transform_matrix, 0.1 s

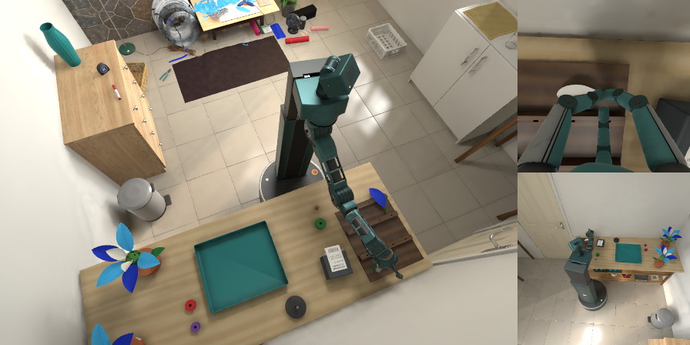R 700 209 66, 24 3 -97, -27 -96 -10, 13, tips 0 -9 152, 8 4 152, -24 14 152. Base. Camera 731 -372 1478, -40 6 -92, 16 99 -1
matrix: 0.933 -0.271 0.237 0.700 -0.287 -0.957 0.033 0.209 0.218 -0.099 -0.971 0.066; gripper: 0.013; thumb: 0.000 -0.009 0.152; index: 0.008 0.004 0.152; middle: -0.024 0.014 0.152
base: 0.000 0.000 0.000

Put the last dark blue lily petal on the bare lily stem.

matrix: 0.937 -0.266 0.225 0.705 -0.283 -0.958 0.044 0.208 0.204 -0.105 -0.973 0.049; gripper: 0.012; thumb: 0.000 -0.008 0.152; index: 0.006 0.004 0.152
